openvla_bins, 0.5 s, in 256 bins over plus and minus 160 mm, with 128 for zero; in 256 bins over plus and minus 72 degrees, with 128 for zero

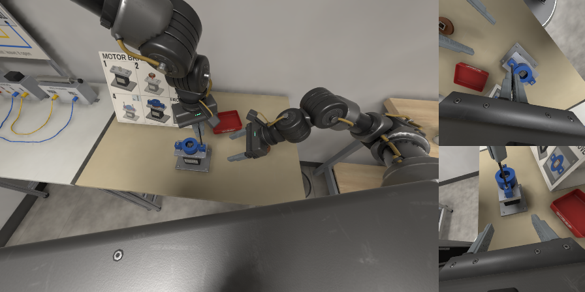R 46 5 551, -73 28 62, 11 -85 51, 80. L -64 -44 500, 0 52 86, -92 34 -21, 5. Base. Head -8 59. Camera 1467, 0 -51 -86

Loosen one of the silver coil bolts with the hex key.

128 128 128 128 128 128 186 128 130 131 128 128 128 0 128 128 128 128 128
